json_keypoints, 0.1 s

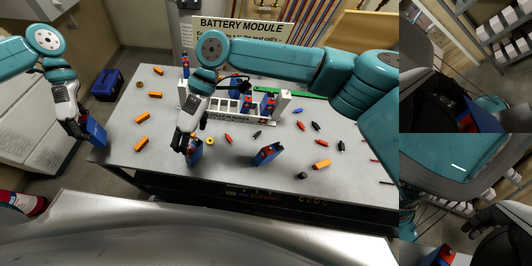R 327 57 158, -1 0 -100, -88 48 1, 79, tips 15 0 125, 24 94 126, 6 93 126. L 332 391 140, 0 0 -100, 93 37 0, 56, tips 15 -10 125, 24 -82 126, 7 -82 125. Base. Camera 118 10 540, 51 7 -86, 14 -99 0
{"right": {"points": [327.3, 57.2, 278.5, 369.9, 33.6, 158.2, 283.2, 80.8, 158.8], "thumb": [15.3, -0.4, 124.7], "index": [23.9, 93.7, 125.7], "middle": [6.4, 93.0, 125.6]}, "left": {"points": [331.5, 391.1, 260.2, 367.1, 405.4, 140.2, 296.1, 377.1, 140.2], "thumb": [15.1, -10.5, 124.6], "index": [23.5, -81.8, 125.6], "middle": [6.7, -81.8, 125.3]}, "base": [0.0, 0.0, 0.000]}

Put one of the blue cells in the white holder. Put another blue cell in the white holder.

{"right": {"points": [327.0, 56.7, 278.7, 369.9, 32.8, 158.6, 283.4, 80.3, 158.8], "thumb": [15.4, -0.7, 124.6], "index": [23.8, 93.9, 125.6], "middle": [6.3, 93.2, 125.6]}, "left": {"points": [331.1, 390.8, 262.8, 360.0, 402.3, 142.9, 302.7, 379.5, 142.8], "thumb": [16.2, -35.6, 120.5], "index": [22.5, -69.0, 124.4], "middle": [6.4, -69.5, 122.2]}}
